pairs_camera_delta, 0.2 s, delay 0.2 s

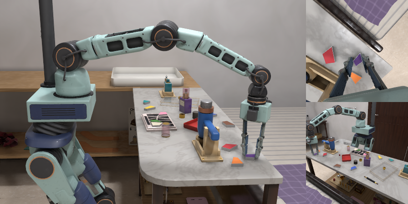R 361 178 1231, -2 96 26, 86 15 -50, 33. Base. Camera 537, 2 -96 -28

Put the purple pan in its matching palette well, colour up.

position x=-3 y=-7 z=+3 rotation rx=+0.0 ry=-0.2 rz=-0.1 grip=-10 | base forward=+0 left=+0 turn_left=+0.0
